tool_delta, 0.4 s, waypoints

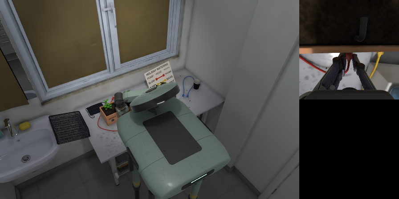R -196 1347 1179, 8 99 12, 82 -14 56, 16. Base. Camera 1404, 0 70 72, 100 0 0

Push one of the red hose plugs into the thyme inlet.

R512501501500500500484
